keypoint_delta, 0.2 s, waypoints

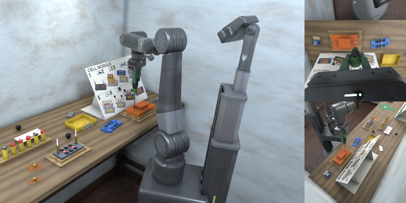R -44 541 1461, 0 100 0, -49 0 -87, 31. Base. Camera 1587, 3 41 91, 100 -8 0

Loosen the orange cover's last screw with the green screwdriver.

R500500500510500478490500522 B500500500
